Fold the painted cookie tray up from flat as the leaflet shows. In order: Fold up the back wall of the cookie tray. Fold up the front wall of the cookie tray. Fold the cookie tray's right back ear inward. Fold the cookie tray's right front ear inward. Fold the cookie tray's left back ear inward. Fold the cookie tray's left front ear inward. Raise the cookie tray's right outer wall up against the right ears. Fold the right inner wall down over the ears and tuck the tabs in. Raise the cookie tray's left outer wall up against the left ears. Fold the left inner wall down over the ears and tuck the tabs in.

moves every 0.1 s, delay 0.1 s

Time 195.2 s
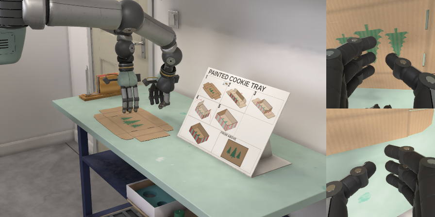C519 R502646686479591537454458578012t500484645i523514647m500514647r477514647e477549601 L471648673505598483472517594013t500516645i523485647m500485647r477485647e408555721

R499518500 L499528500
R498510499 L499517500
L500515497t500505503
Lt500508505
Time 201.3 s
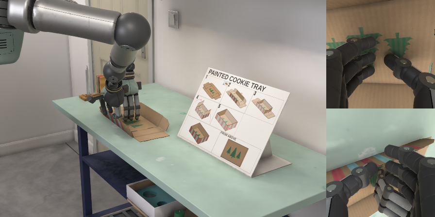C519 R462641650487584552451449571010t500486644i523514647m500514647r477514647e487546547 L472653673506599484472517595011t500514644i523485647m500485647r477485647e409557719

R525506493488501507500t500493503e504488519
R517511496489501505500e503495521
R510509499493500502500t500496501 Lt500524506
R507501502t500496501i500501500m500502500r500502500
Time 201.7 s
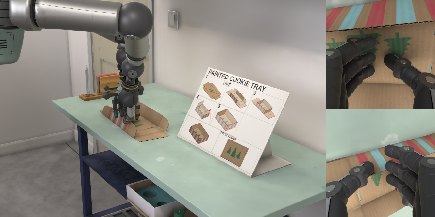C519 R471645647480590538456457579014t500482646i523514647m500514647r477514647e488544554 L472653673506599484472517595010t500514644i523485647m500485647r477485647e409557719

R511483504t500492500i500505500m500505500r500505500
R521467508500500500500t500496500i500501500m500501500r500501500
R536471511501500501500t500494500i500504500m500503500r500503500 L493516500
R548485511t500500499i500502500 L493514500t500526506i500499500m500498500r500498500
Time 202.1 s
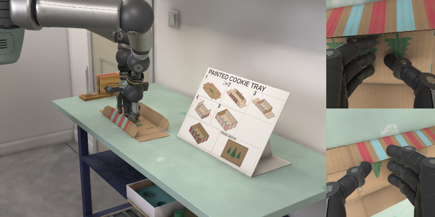C519 R477636649479590538456457579022t500477646i523517647m500517647r477517647e488539555 L472653673506599484472517595011t500514643i523485647m500485647r477485647e409557719

R554493511501500501500t500499499i500505500m500505500r500505500e501494518 L494501499t500528506i500496500m500496500r500496500
R553497512t500502499i500502500m500502500r500502500e501497525 L494488498t500529506
R553502514501500500500t500499499i500504500m500505500r500505500e500502531 L493483503t500525504e497489507
R546505514t500495500i500507500m500507500r500507500e497506536 L493484507t500505500
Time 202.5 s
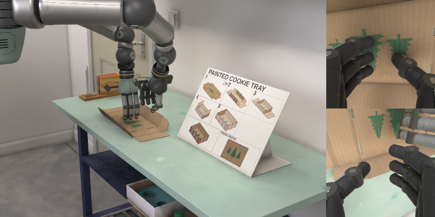C519 R501634654478589539457455578026t500477645i523520647m500520647r477520647e488538565 L471650672504599484472517595035t500535649i523482647m500482647r477482647e408555721

R528503509501501499500t500491500i500510500m500510500r500510500 L491491514500502500500t500486497
R508501503t500491500i500509500m500509500r500509500 L489501517500503500500t500481496
L492508513t500484497
L495513507
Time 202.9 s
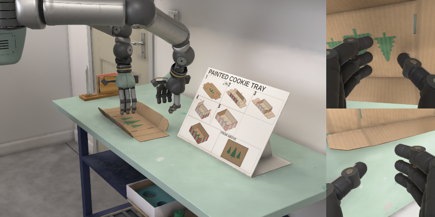C519 R511636658478589540457455578043t500469645i523530647m500530647r477530647e488539570 L468648679504599484475517595028t500527647i523481647m500481647r477481647e404554725

L497518503t500495499
L498520501
L499513499
L499512497t500502501
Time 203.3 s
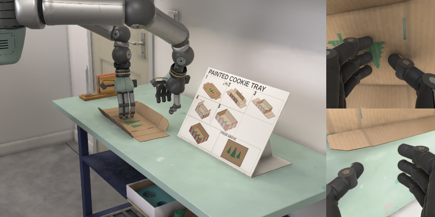C519 R510635657479589540457455578047t500467645i523531647m500531647r477531647e488539570 L467653681505599484474516595019t500518643i523481647m500481647r477481647e404556725

R501501500 Lt500503502
Lt500504503
Lt500505504
Lt500506504
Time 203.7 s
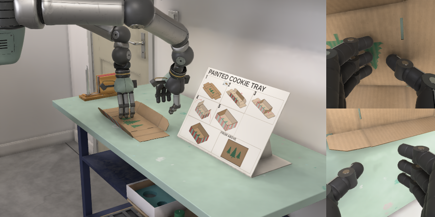C519 R511636658478589540457455578047t500467645i523531647m500531647r477532647e488539571 L467653681504599485474515595018t500517643i523481647m500481647r477481647e404556725

R501501499 Lt500507505
hold
R501501500 Lt500508505
hold
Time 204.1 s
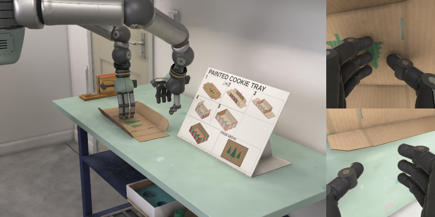C519 R511636657479589540457455578047t500467645i523531647m500532647r477532647e488539571 L467653681504599485474515595018t500517644i523481647m500481647r477481647e405556724

Lt500509504
Lt500509504
R501507500 Lt500510504
R502519500500499500500
R498525497 Lt500510504
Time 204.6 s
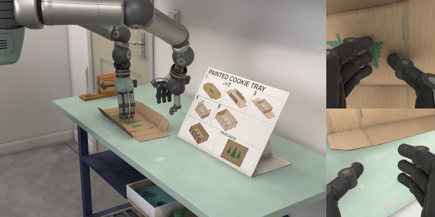C519 R511638657478589540457455578047t500467645i523531647m500532647r477532647e487541572 L467653680504599485474515595019t500518644i523481647m500481647r477481647e405556724

R489522492 Lt500510504
R483511488502500501500 Lt500511504
R481498488506500503500
R482490492509500505500
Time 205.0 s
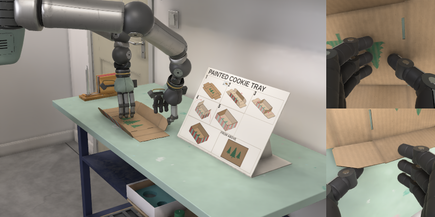C519 R506645654477588542457453577047t500467645i523531647m500532647r477532647e488545565 L467653680504599485474515595020t500519644i523481647m500481647r477481647e405556724

R481489497509500505500 Lt500511504
R481492502508500505500
R482494507508500505500 Lt500511504
R485497511508500505500e498507494
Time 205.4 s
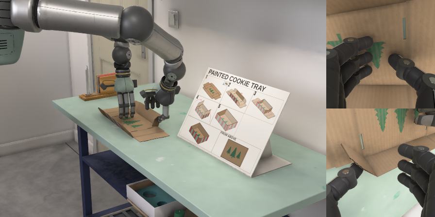C519 R498641653471580552461440570047t500466645i523531647m500532647r477532647e487548555 L467653680504599485474515595020t500520644i523481647m500481647r477481647e405556724

R488500515508500505500
R492502518507500504500
R496504520505500503500
R499504519
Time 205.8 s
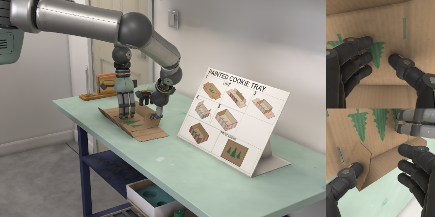C519 R493641660466572561465431563047t500466645i523531647m500532647r477532647e487552557 L467653680504599485474515595021t500520644i523481647m500481647r477481647e405556724

R501505514
R507494506
R515476499498500498500
R509468490495500497500
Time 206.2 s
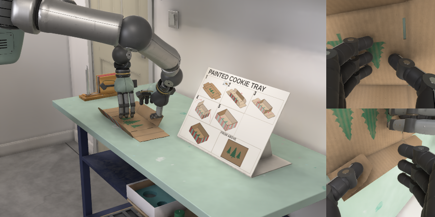C519 R495640665466571561465430562047t500466645i523531647m500532647r477532647e487550560 L467653680504599485474515595020t500520644i523481647m500481647r477481647e405556724

R491475481493500496500 Lt500510505
R475488473492500496500e501481476
R469496469492500496500e499484475
R467502467492500496500 Lt500510504
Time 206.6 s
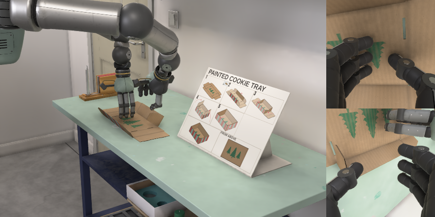C519 R490631655471579554461439569047t500466645i523531647m500532647r477532647e487541550 L467652680504599485474515595020t500519645i523481647m500481647r477481647e405556724

R466504466492499496500
R467504467492499497500
R467503467493500497500
R466507469494500497500e496497483
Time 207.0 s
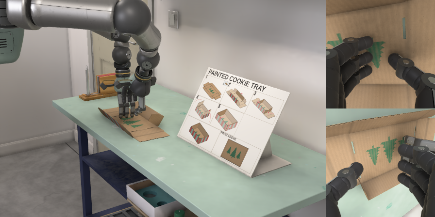C519 R476632640476586544458450575047t500466645i523531647m500532647r477532647e485539539 L467652680504599486474515595020t500519645i523481647m500481647r477481647e405555724

R465513473496500498500 Lt500510503
R473520482
R487527492
R504528502 Lt500509503
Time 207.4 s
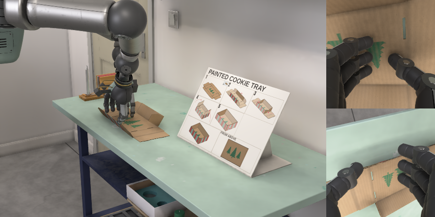C519 R463639630478589540457454578047t500466645i523531647m500532647r477532647e484543535 L467652680504599486474515595020t500520645i523481647m500481647r477481647e405555724

R517522509499499500500
R520510510501496501500
R515497508505491503500
R511489506507488504500
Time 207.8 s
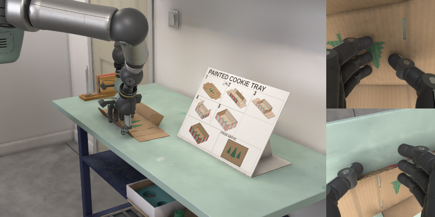C519 R469646633475588540454453575047t500466645i523531647m500532647r477532647e485546539 L467653680504599485474515595020t500519644i523481647m500481647r477481647e405555724

R509487508507487505500e503493508
R507489512506486505500
R505491515506485505500
R502494516505486506500 Lt500508504
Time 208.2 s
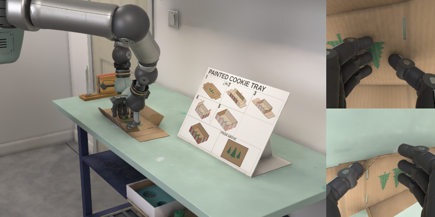C519 R472641637461582542444442559048t500466645i523531647m500532647r477532647e486543544 L467653680504599486474515595020t500520644i523481647m500481647r477481647e405556724

R499496515505486506500
R495498515505486506500
R492501514504486506500
R488504512503485505500
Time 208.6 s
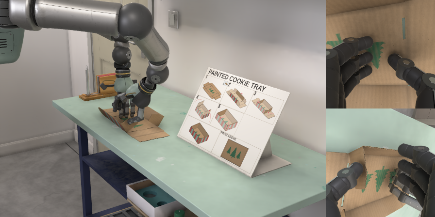C519 R471639643445574538439433542048t500466645i523531647m500532647r477532647e488545556 L467653680504599486474515595020t500519644i523481647m500481647r477481647e405556724

R485507511502485503500
R485508508501486502500
R489507504500488501500
R491496496500490499500
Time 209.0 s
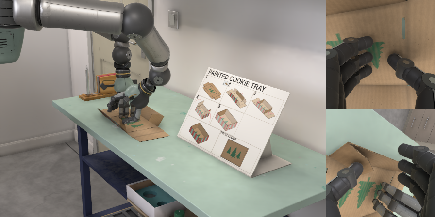C519 R465642647434571526434429526047t500466645i523531647m500532647r477532647e487545570 L467653680504599485474515595019t500519644i523481647m500481647r477481647e405556724

R490479485499491497500
R492473482499490495500
R494482489498488493500e500472509
R497492498498486492500
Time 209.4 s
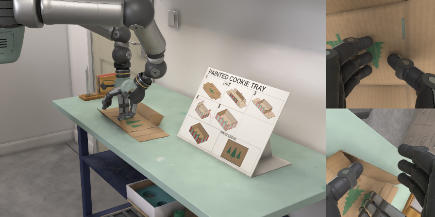C519 R461635642435575516427433516047t500466645i523531647m500532647r477532647e488535569 L467653680504599486474515595020t500519644i523481647m500481647r477481647e405556724

R499498503498486492500 Lt500509504
R501501504499486492500i500501500m500501500r500501500
R501502504499486492500
R502502504500486492500 Lt500510504
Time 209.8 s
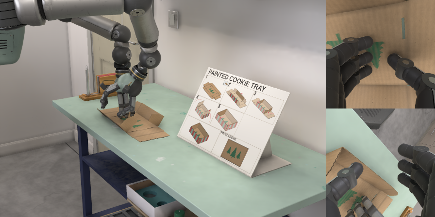C519 R461634642443582501418443501048t500466645i523532647m500532647r477532647e486529581 L467653680504599485474515595019t500519644i523481647m500481647r477481647e405556724

R503503504501486492500
R503504504501486492500e494497520
R503504504501486492500e494498519
R503504504501486492500t500499500
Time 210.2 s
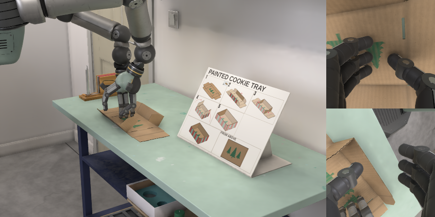C519 R462636644454589492413454483048t500466645i523532647m500532647r477532647e483526589 L467653680504599485474515595019t500519644i523481647m500481647r477481647e405556724

R504504503502486492500
R503503503502489494500e496499510 Lt500510504
hold
hold
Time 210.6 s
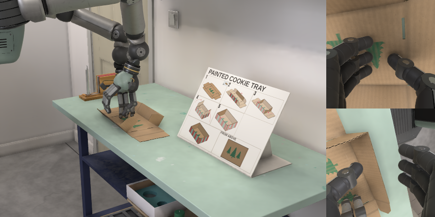C519 R463637645465593487413463466049t500466645i523532647m500532647r477532647e481525594 L467653680504599485474515595019t500519644i523481647m500481647r477481647e405556724

Lt500511504
hold
R500508500502500497500
R501522500504500491500
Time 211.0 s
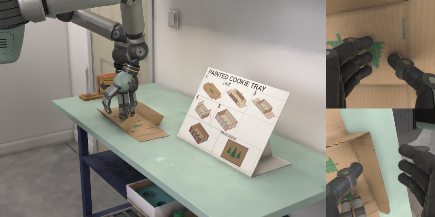C519 R463637645466593487413464466049t500466645i523532647m500532647r477532647e481525594 L467653680504599485474515595020t500519644i523481647m500481647r477481647e405556724

R503530501504500489500
R507529504503500492500e500522503
R513519508500500499500e497524507
R520507510497500507500e494521513
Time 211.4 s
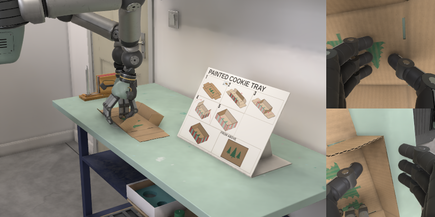C519 R466649646477597491410476465049t500466645i523532647m500532647r477532647e481533595 L467653680504599485474515595020t500519644i523481647m500481647r477481647e405556724

R519502510497500509500e493516517
R509507505498500508500e494517514
R502509501e496514508 L500502498496501499500t500514503i500497500m500497500r500497500
R499508499499500502500e497511504 L501484498492501498500
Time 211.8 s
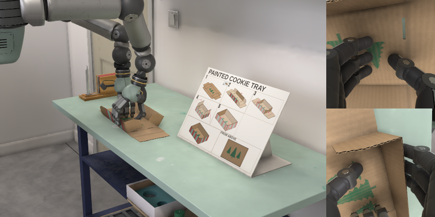C519 R472650650467594488413465466047t500468644i523532647m500532647r477535647e479539600 L467652680504599485475516595020t500520645i523481647m500481647r477481647e405555724

Rr500497499e498508504 L504467502490499497500t500513502
Rt500494502r500496499 L507458508489497497500t500503499i500495500m500495500r500495500
Rt500492503 L511465517490494497500t500496498i500497500m500497500r500497500
R495505497t500491503r500496499 L516478528491490497500t500497498i500495500m500494500r500494500
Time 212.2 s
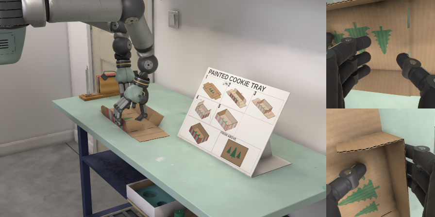C519 R472651650467594488413465466044t500471643i523532647m500532647r477534647e479539599 L470639682509595471473530592037t500532647i523477647m500477647r477477647e398551732

Rt500491503 L519488534491488497500t500498499i500497500m500497500r500497500
Rt500491503r500496500 L521492537491487497500t500503499i500494500m500494500r500494500
Rt500490503 L524499535493490497500t500501500i500498500m500498500r500498500
L529507530496493498500t500504500i500495500m500495500r500495500
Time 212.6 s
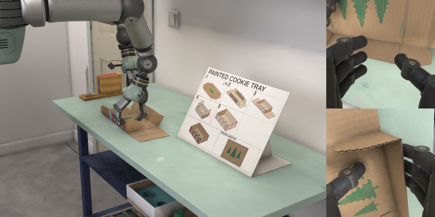C519 R472651650467594488413465466045t500470644i523532647m500532647r477533647e479539599 L478634697519590462459543581040t500530645i523472647m500472647r477472647e394551734

Rt500489502 L525517519
Rt500488502r500497499 L511525507500499499500
L496527498
Rt500487502 L483521493e488509507
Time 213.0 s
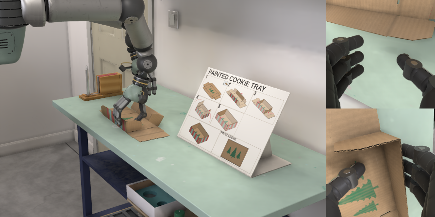C519 R472651650467594488413465466045t500469644i523532647m500532647r477532647e479539599 L486642704522589460457546578046t500532645i523468647m500468647r477468647e399556730

Rt500486502r500498499 L479509490498499499500e481505513
Rt500485502 L480495489494500497500e475507515
L484487489492500495500t500501500e475507515
Rt500485502r500499500 L488487486491500495500
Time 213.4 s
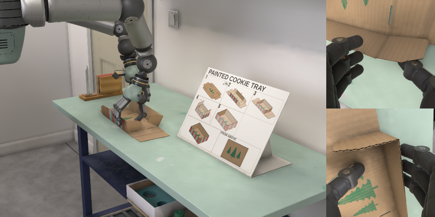C519 R472650650467594488413465466046t500468644i523532647m500532647r477531646e479539599 L478644700525586455458551575047t500533645i523468647m500468647r477468647e388558736

Rt500484502 L492490482491500496500
L497492480492500496500
Rt500484502r500499500 L502495480492500495500
Rt500483502 L507499481491500495500t500500499
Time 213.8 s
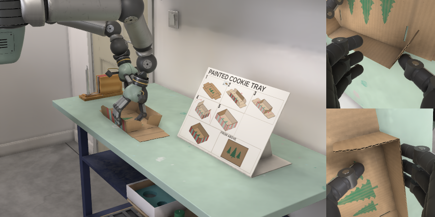C519 R472650650467594487413465466047t500468644i523532647m500532647r477532646e479539599 L476640692531578445462563568048t500534645i523468647m500468647r477468647e382562738

L511503484493500496500
Rr500499500 L515505486495500498500t500499499
L515506489
L512506493
